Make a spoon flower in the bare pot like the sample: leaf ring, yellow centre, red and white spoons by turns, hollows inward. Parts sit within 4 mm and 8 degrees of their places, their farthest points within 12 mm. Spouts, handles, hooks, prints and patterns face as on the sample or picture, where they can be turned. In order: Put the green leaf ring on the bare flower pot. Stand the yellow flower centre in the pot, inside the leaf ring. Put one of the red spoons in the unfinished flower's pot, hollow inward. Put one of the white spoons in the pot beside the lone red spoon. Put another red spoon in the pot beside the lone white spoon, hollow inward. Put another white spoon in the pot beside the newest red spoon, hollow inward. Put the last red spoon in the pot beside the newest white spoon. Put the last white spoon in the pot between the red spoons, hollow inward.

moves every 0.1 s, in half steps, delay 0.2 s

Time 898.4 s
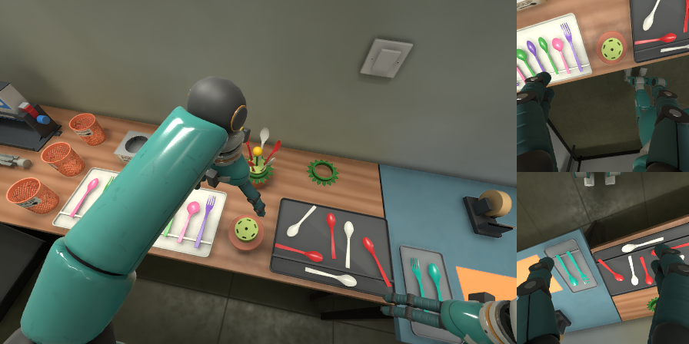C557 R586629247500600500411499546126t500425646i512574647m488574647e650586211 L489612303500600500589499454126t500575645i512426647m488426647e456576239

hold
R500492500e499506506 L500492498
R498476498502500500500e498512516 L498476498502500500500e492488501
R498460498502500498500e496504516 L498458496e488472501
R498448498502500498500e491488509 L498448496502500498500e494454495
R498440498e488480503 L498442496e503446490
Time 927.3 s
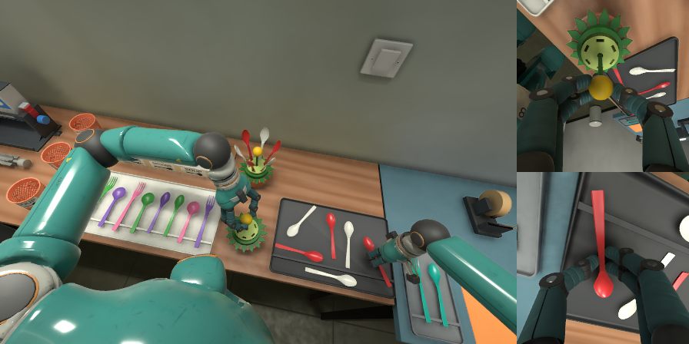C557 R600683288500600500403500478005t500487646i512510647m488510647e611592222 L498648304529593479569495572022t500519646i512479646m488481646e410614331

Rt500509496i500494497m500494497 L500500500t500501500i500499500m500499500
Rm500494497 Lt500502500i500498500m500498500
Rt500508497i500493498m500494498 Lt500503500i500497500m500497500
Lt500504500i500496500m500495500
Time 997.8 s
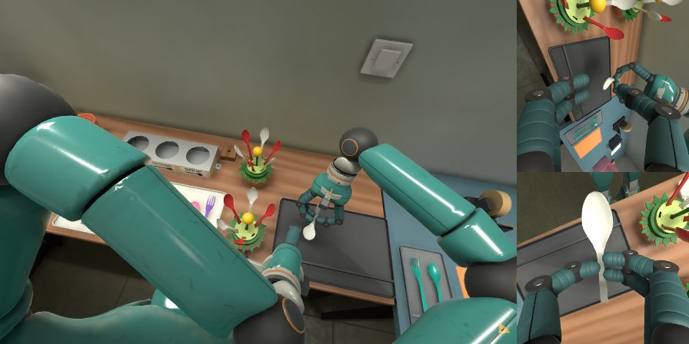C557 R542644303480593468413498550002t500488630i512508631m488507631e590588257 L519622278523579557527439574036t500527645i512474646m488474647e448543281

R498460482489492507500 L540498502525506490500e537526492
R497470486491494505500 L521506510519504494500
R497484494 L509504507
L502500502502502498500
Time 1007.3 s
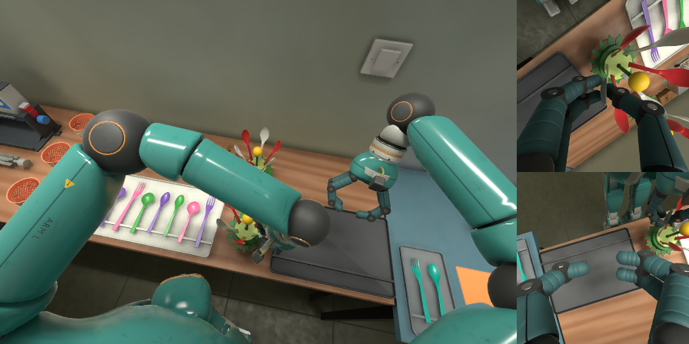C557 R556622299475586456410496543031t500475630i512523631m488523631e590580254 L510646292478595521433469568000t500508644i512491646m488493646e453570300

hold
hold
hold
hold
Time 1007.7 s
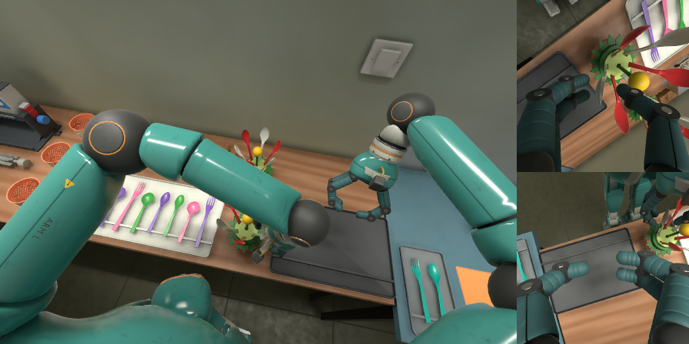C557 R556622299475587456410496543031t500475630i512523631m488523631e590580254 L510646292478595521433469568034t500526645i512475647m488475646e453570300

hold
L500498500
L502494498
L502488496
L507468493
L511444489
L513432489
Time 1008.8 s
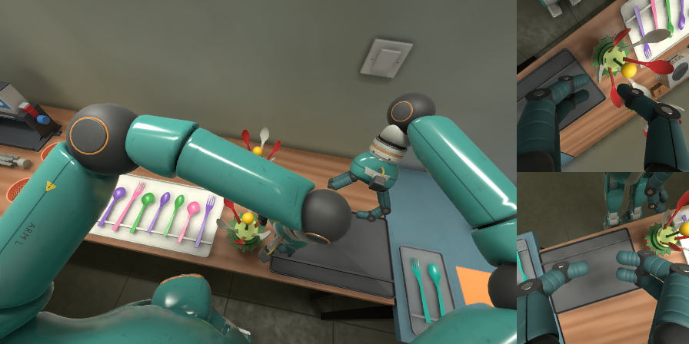C557 R556622299475587456410496543031t500475630i512523631m488523631e590580254 L512631290478595521433469568036t500527645i512475647m488474646e454563296

L500462500e496476483
L500480500e498478484
hold
hold
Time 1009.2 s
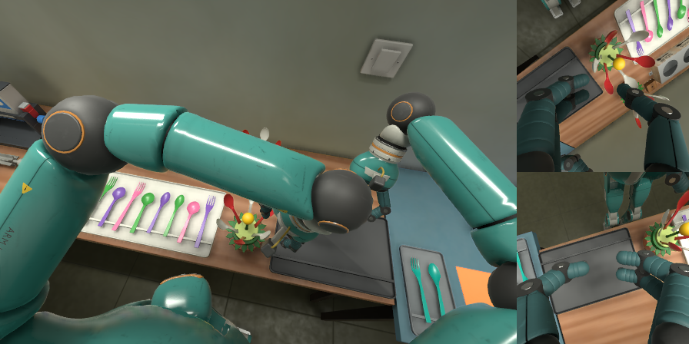C557 R556622299475586456410496543031t500475630i512523631m488523631e590580254 L513619290478595521433469568036t500527645i512475647m488474646e453557293

hold
hold
hold
L500500500
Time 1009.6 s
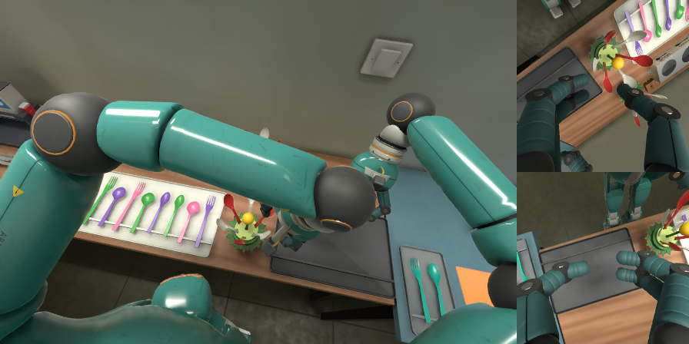C557 R556622299475586456410496543031t500475630i512523631m488523631e590580254 L513618290478595521433469568036t500527645i512475647m488474646e452556292

hold
hold
hold
hold
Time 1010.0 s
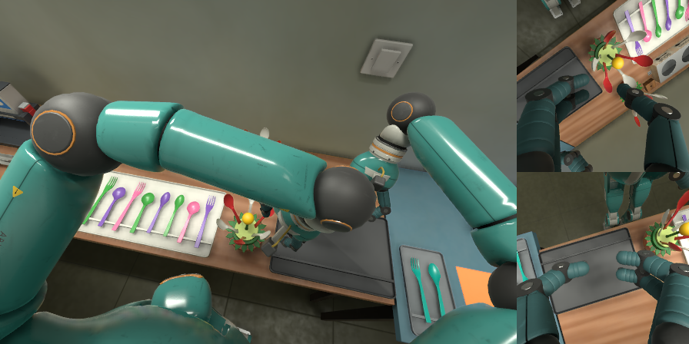C557 R556622299475586456410496543031t500475630i512523631m488523631e590580254 L513618290478595521433469568036t500527645i512475647m488474646e452556292

hold
hold
hold
hold
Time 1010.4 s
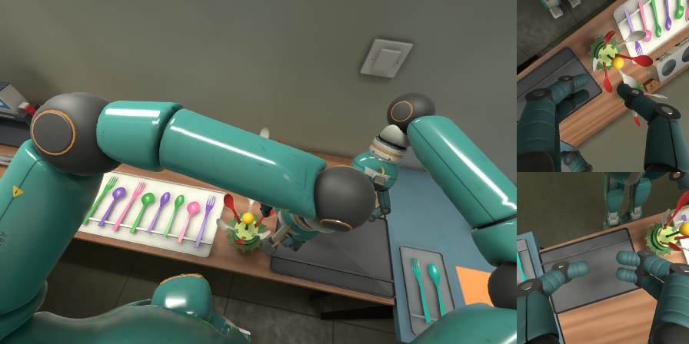C557 R556622299475586456410496543031t500475630i512523631m488523631e590580254 L513618290478595521433469568036t500527645i512475647m488474646e452556292

done
